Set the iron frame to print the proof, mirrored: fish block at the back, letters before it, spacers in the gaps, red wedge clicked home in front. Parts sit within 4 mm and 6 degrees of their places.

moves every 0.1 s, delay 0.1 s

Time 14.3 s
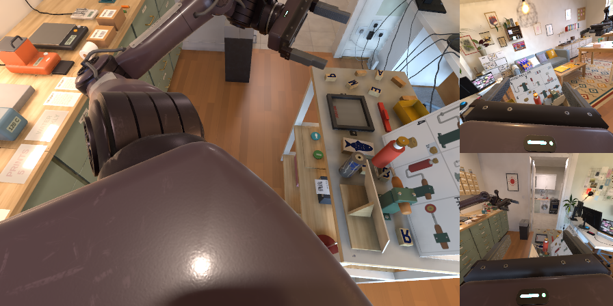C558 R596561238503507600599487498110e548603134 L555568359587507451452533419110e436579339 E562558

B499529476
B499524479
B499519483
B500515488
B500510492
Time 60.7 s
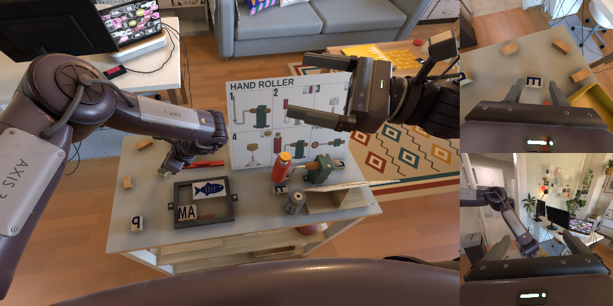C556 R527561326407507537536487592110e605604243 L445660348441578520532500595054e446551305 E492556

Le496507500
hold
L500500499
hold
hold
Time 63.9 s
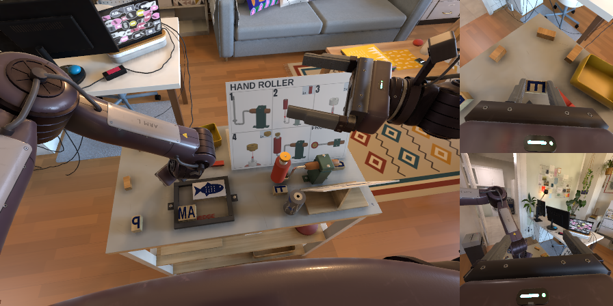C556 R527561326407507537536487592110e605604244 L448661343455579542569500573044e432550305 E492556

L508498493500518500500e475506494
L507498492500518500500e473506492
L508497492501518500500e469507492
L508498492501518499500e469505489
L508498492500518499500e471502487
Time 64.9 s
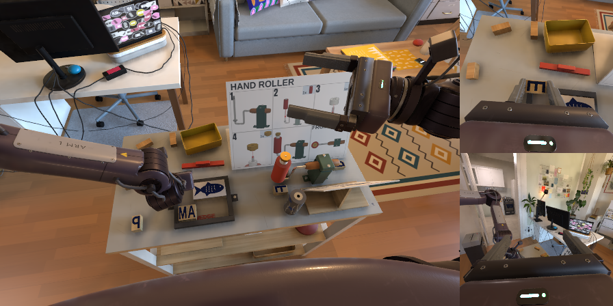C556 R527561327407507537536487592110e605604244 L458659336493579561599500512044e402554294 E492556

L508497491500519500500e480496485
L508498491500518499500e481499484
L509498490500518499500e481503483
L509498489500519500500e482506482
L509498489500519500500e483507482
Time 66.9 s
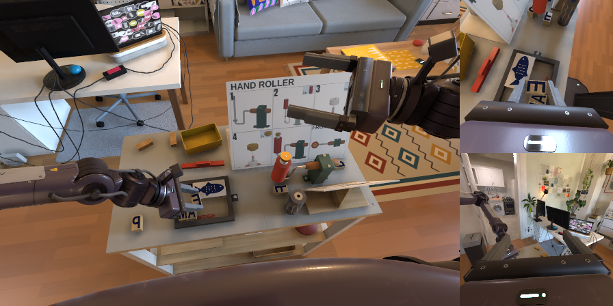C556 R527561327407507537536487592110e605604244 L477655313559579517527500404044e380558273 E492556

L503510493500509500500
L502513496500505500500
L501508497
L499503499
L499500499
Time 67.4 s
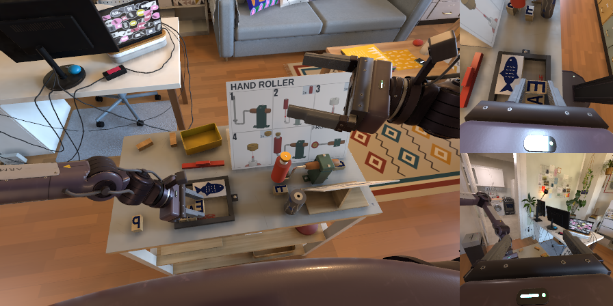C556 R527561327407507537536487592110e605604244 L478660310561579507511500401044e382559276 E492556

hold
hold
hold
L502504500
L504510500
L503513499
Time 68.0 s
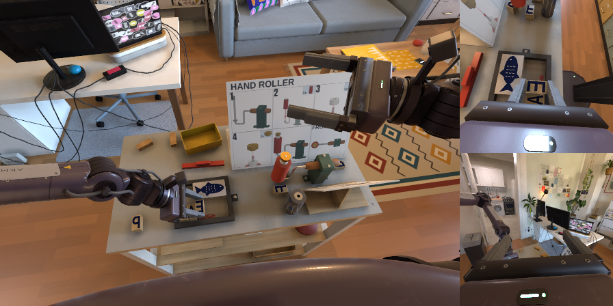C556 R527561327407507537536487592110e605604244 L478661311561579507512500401044e383560277 E492556

L500513499
L499510499
L498506499
L497503498e498506496
L497501498
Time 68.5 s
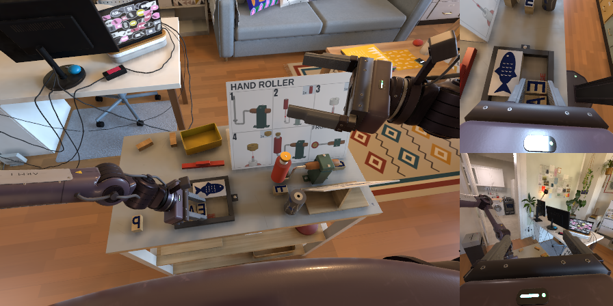C556 R527561327407507537536487592110e605604244 L479667311561579507512500401044e385563278 E492556

L498500499
hold
hold
L500500499
hold
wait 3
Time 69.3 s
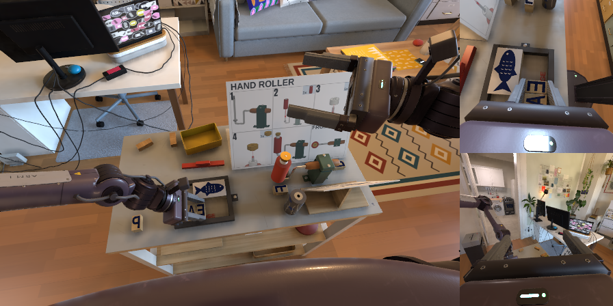C556 R527561327407507537536487592110e605604244 L478667310561579507512500401044e384565277 E492556

R500499498500500500460 L499500499500500500510
R500499498500500500460
R499500499500500500460
R499500499500500500460
R499499499500500500471
R500499498
hold
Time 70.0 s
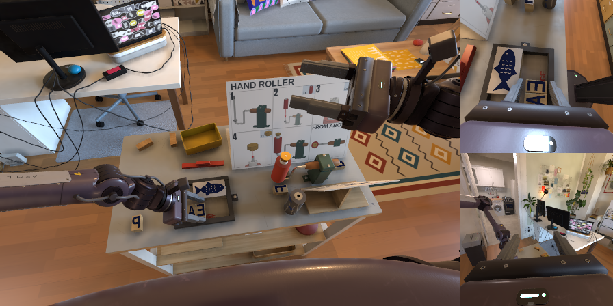C556 R527561327407507537536487592070e605604244 L478668310561579507512500401054e384565277 E492556

hold
R504503500500501499500 L500493499
R511509503498503496500 L500484499
R522516506496506493500 L492479501501495499500
R532523509494508491500 L480479505501489499500
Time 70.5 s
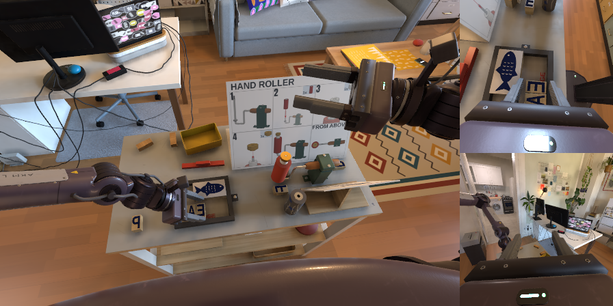C556 R529563327408510539538488592064e606603243 L478664310561579507512500401054e383563276 E492556

R537528511493510489500 L471482507500484499500
R539531512492511488500 L468484509500482498500
R540531512491510488500e518476487 L467485509501482498500
R541531513491510488500e520471487 L466486509501482499500
R542531512490510489500e518471490 L467486509501482499500
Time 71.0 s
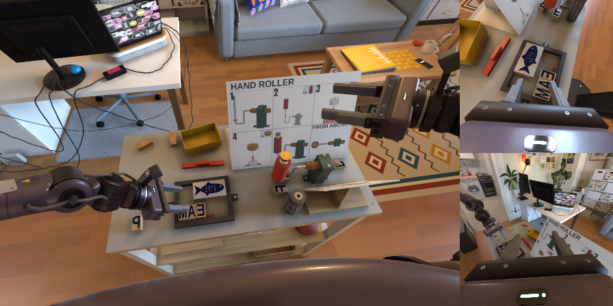C556 R550579334421534551552492585064e612595236 L463655315558577526540500408054e372558260 E492556

R542531512490510489500e516473495 L467486509501482499500
R542531511490510489500 L466485509501482499500
R542531511489511490500 L466485509501482499500
R542531511488511490500e513474505 L467486508501483499500
R542532510488510490500e514470507 L468487507501484499500
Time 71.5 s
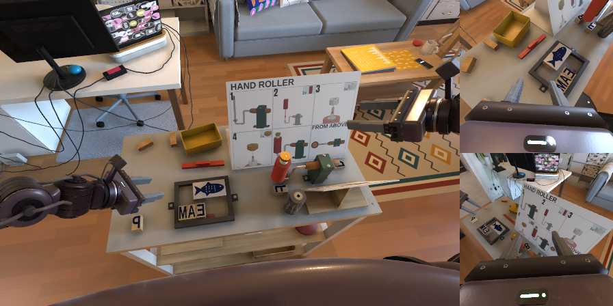C556 R574597341441558555566496575064e619583234 L444647321547575546569500428054e367555242 E492556

R539534509488510491500e510477510 L473489506501486499500
R535536508488511493500e507482512 L481491504501490500500
R530539506489512494500 L489495502500494500500
R524543504489513495500
R515546502490514497500e502495511 L499500499
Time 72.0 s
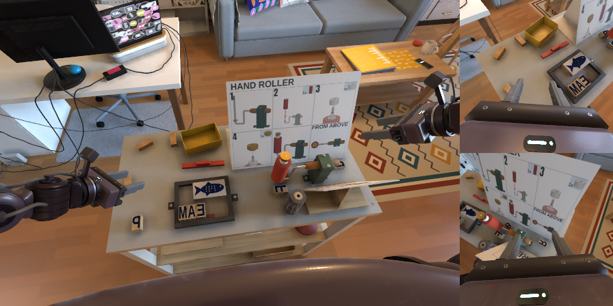C556 R595617346461578549580502560064e625571238 L432641325537574556584500445054e366554232 E492556

R507548500491515499500e501497511
R501549499492515501500e501496511
R497549498493515502500
R494546498494513502500
R494541500495510502500e500496519
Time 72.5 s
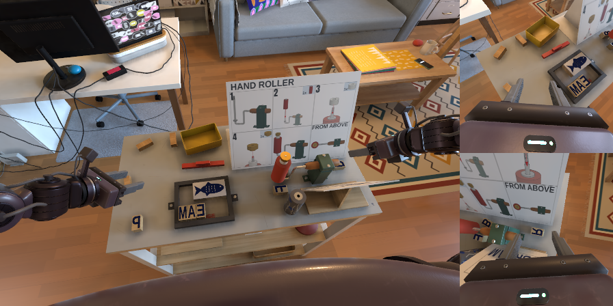C556 R599645347474587543593511535064e626568244 L432642325536574556584500446054e366554232 E492556

R496532502497508502500e496511513
R497521503e494520506
R497512501500501500500
R498505500
hold
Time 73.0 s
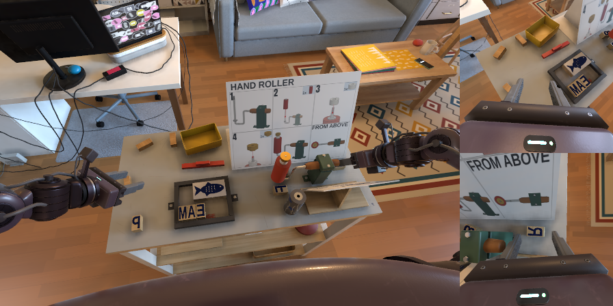C556 R597661348477588541596514523064e624572250 L432642324536574556584500445054e366553232 E492556

hold
hold
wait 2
R499498498
R499497497
hold
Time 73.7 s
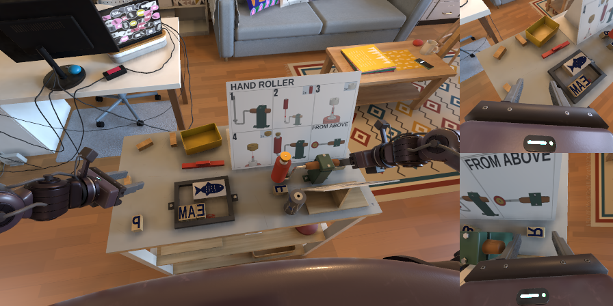C556 R597661348477588541596514523064e624573250 L432642325536574556584500445054e366554232 E492556

hold
hold
R498505501500498500500
R495511504500496500500
R495513506
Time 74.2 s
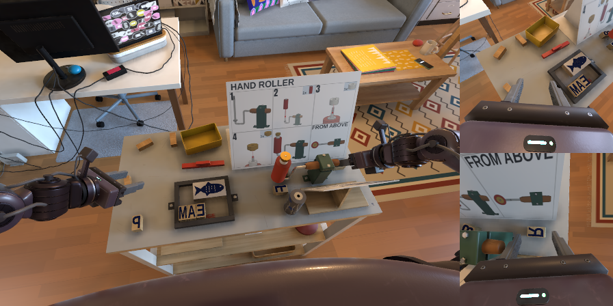C556 R596663349476588540596514525064e624573251 L432642325536574556584500445054e366553232 E492556

R496514505500498500500
R497511504
R498507502
R499503500
hold
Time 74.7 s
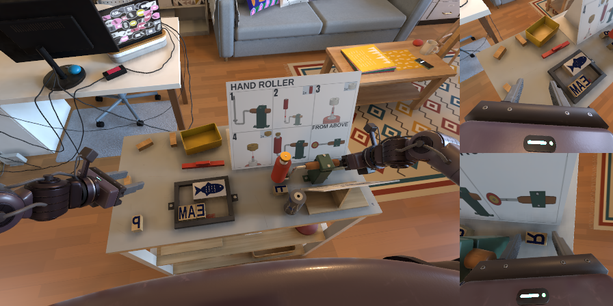C556 R595669351475589539595514528064e621581254 L432642324536574556584500445054e366553232 E492556

R500499499
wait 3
R500499499500500500460
R500499499500500500460
R500499498500500500460
R500499498500500500460
R500500499500500500460
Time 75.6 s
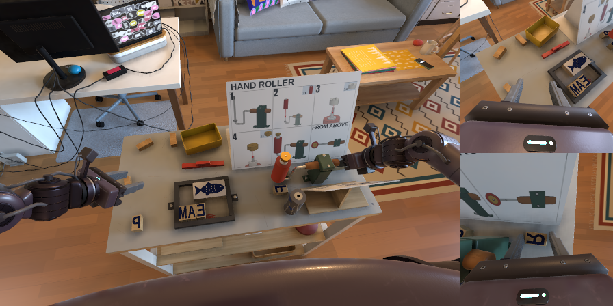C556 R595669351475588539595514528046e620581254 L432642325536574556584500445054e366553232 E492556

R499499499501500500490
R499499499501500500490e501497502
R500499499500500500490e504488507
Re505484510
Re504484509
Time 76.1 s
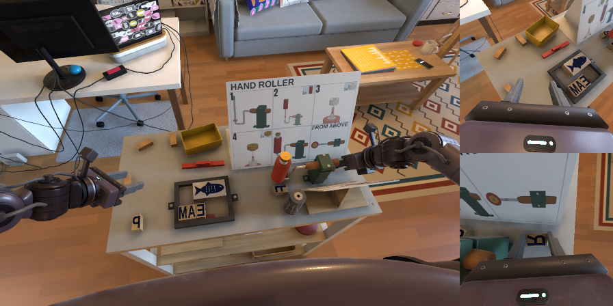C556 R595669351475588540595514528045e621578255 L432642325536574556584500445054e366554232 E492556

Re503485509
Re503486507
Re502489508
Re501490507
Re500492507
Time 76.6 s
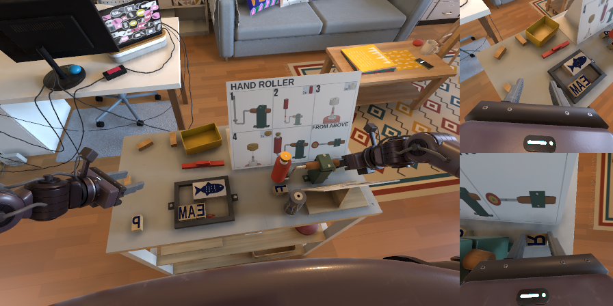C556 R595669351475588540595514528045e624569259 L432641325536574556584500445054e366553232 E492556

Re500493506
Re500494506
hold
Re500494504
R501495496
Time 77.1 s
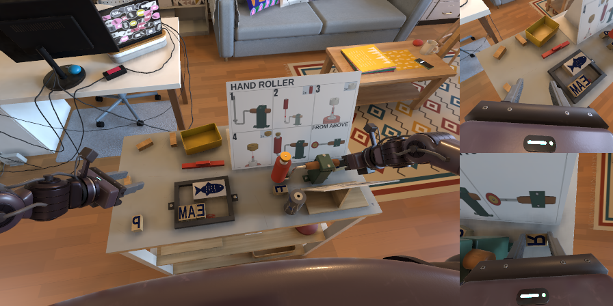C556 R595669351475588540595514528045e624565262 L432642324536574556584500445054e366553232 E492556

R502488494
R502483491
R502479492500499500500
R498471494501496500500
R494459498502491500500
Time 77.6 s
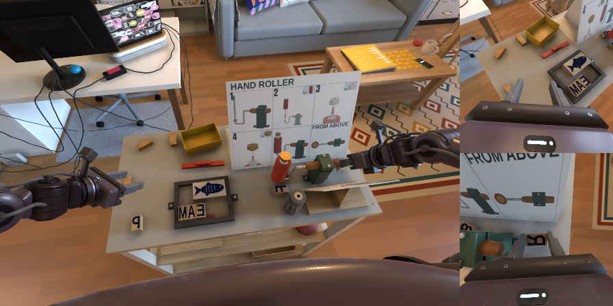C556 R596662348475588540595514528045e626558260 L432641324536574556584500445054e366553232 E492556

R491451499502487500500
R488448499502485501500
R480451497502484501500
R470458493502483500500
R460470489502483500500
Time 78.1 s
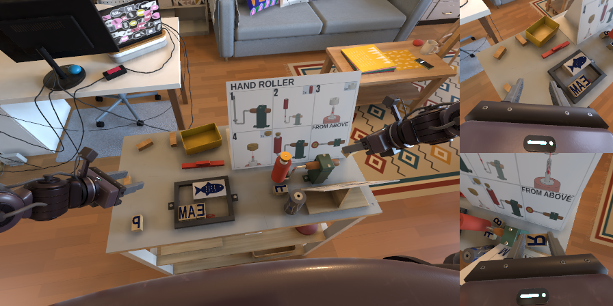C556 R589637348466587536585513550045e627547254 L432641325536574556584500445054e366553232 E492556

R452485485502483500500
R449493481502483499500
R450493479502483499500
R453491477502482500500 L500499499
R456488476502481499500
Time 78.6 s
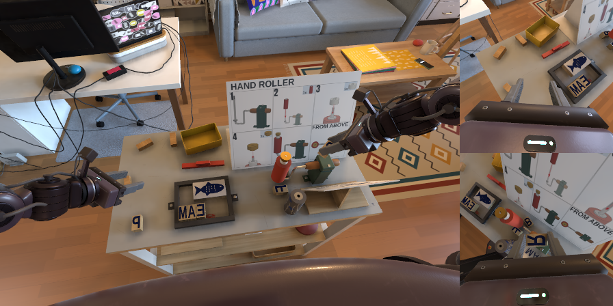C556 R564628340457586527565509576045e627549256 L432641325536574556584500445054e366553232 E492556

R458489475501481499500
R459491475501482499500
R457496476501482499500e491521525
R454503477501482499500
R453511479501484499500
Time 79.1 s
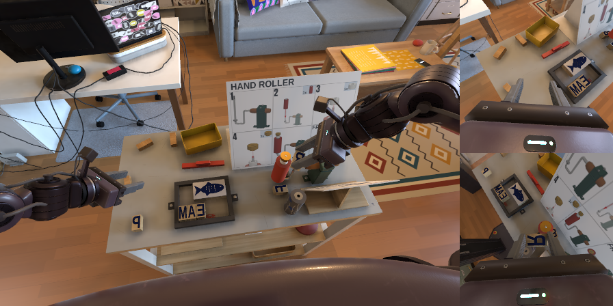C556 R540623327451586512534506594045e625558265 L432641325536574556584500446054e366553232 E492556

R453518481501487499500
R454523484501489499500
R456527486501490498500
R457528487501491498500
R458528487502491499500
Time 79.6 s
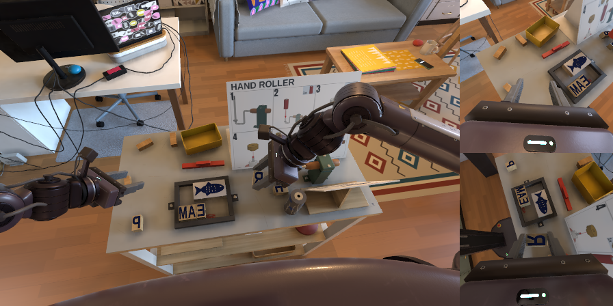C556 R514634319452588501509504600045e612576283 L432642324536574556584500445054e366553232 E492556

R458528487502492499500
R458528487502492499500
R461528488501492499500
R467529490501493499500
R478526493501495500500
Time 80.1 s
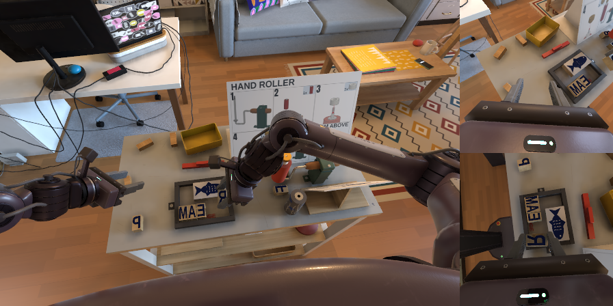C556 R490651312455589495493501600045e592590294 L432642324537574556584500445054e366553232 E492556

R490520496
R498512498
R501504499
hold
hold
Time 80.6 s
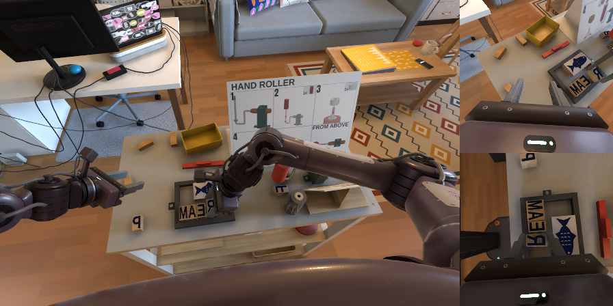C556 R483660311455589494488501599045e586595294 L432641324537574556584500445054e366553232 E492556

hold
hold
hold
R502500500
R503500500
hold
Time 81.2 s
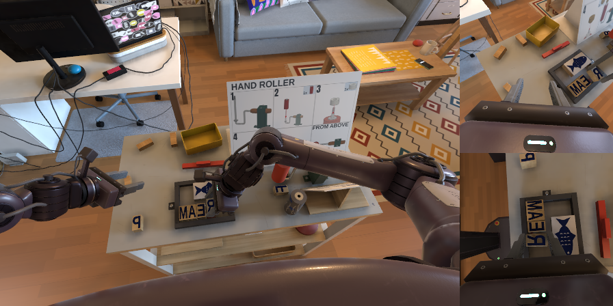C556 R483660311455589494488501599045e586595294 L432642324537574556584500445054e367553232 E492556

hold
R500500499500499500500
R499505499497496499500
R498509500494493498500
R498512500496494498500
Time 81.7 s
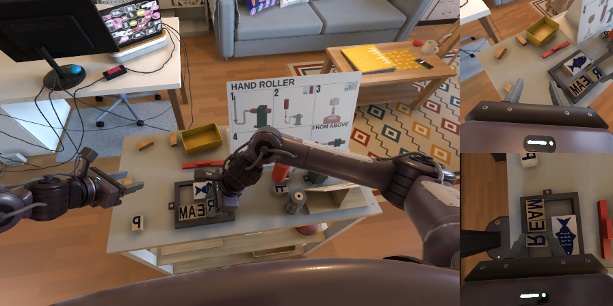C556 R483662311456589491485503599045e585595295 L432642324537574556584500445054e366553232 E492556

R500513499
R501510498500500500500
R501506498
R500503498
R498501499
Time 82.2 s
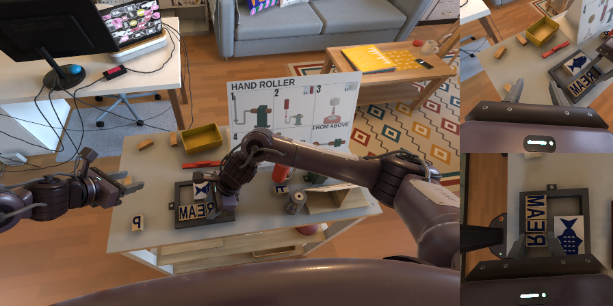C556 R483667311458590485481507598045e581596296 L432642324537574556584500445054e367553232 E492556

R498501499
hold
R501501499
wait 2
R501501499500500500510
hold
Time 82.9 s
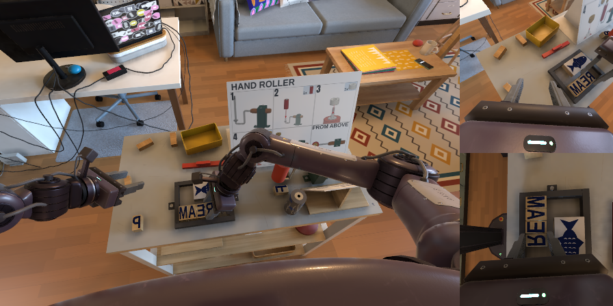C556 R482668311458590485480507598045e580596296 L432642324537574556584500445054e366553232 E492556

hold
hold
hold
hold
R501493499
R501483500
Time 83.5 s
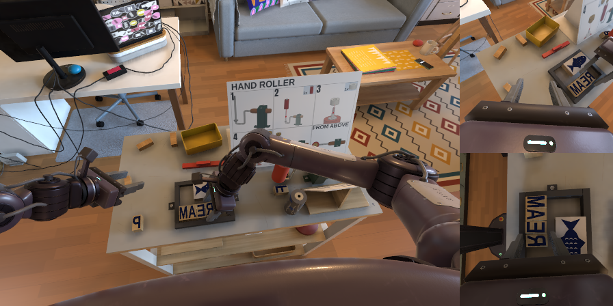C556 R482668311458590485480507598055e580596296 L432642324537574556584500445054e367553232 E492556

R502481502501505500500
R503488504501512500500
R504494506500517499500
R505496507501518499500
R505498507501518499500
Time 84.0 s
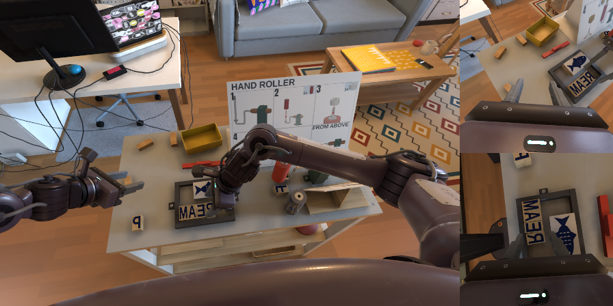C556 R483661313457590493496506600055e583595296 L432642324537574556584500445054e367553232 E492556

R505498507500519499500
R505498507501519499500
R505498507501518498500
R504497507500518498500
R504497507500518499500
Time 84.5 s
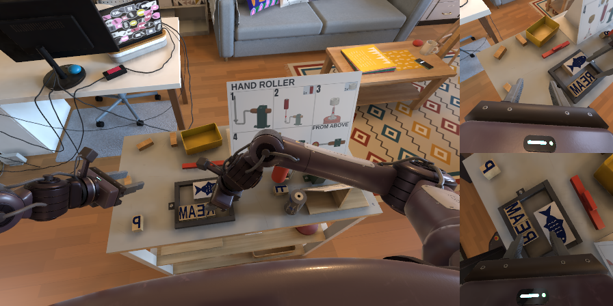C556 R485660317460591509532505595055e586597293 L432642324537574556584500445054e366553232 E492556

R506498507501518499500
R506498506501519499500
R506498506500519499500
R506498506500518498500 L501499499
R506498507500518498500
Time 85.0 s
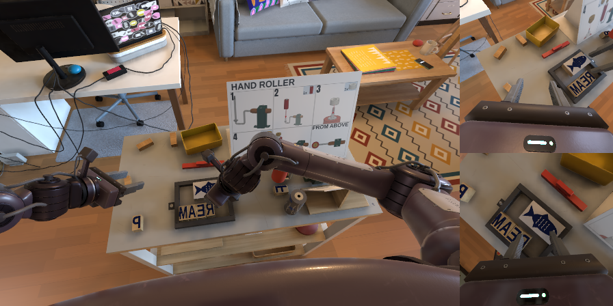C556 R487659321467592522564504577055e585599292 L432642324537574556584500445054e366553232 E492556

R506498507499518499500
R506498506499518499500
R506498505500519498500
R507498505500519498500
R506498505499518499500e486495511
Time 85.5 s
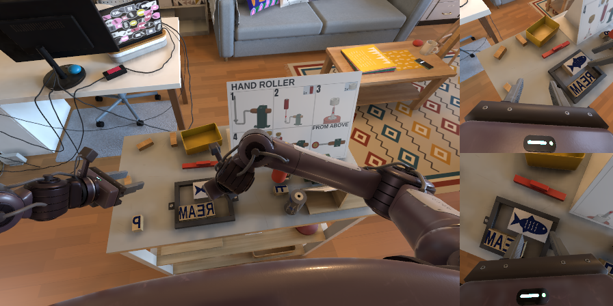C556 R491659325480593531587502550055e579601293 L432642324537574556584500445054e366553232 E492556

R506497505499518499500e486486519
R506497506499519499500e486477526
R506498505499519499500e485467531
R507497505499519499500e484461530
R507497505498519499500e482463525
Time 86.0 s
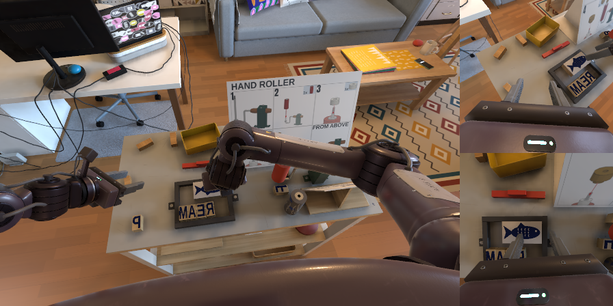C556 R493657329493594534599501517055e572591304 L432641324537574556584500445054e367553232 E492556

R507498505498519499500e482467520
R507497504499519499500e482471516
R507497504499519499500e483474513
R506497504498518500500e485476510
R506497504498518500500e485480507
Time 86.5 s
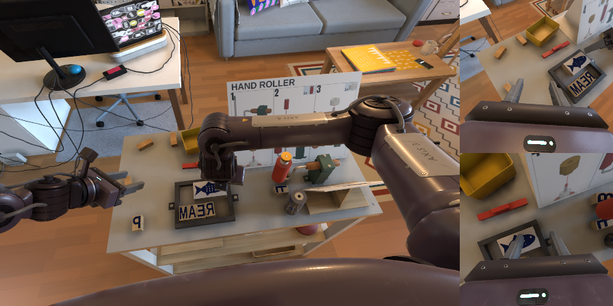C556 R497657332507595532598500480055e563574314 L432642324537574556584500445054e367553232 E492556

R506497504499519500500e485484505
R506498503499519500500e486486504
R506498503498518500500e488484504
R506497503498518500500e487485503
R506497504499518500500e488482503
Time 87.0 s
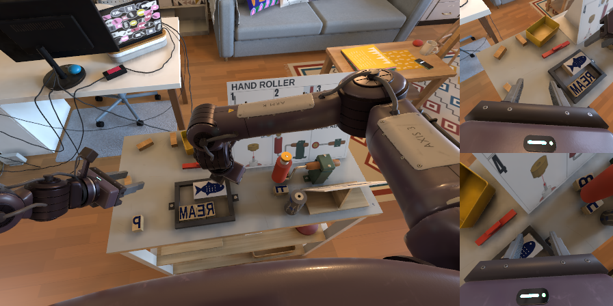C556 R500656334517595524585499447055e556564317 L432642324537574556584500445054e367553232 E492556

R505498504499518500500e486483502
R504498502499514500500e490488501
Re496495500
hold
R501499499500500501500
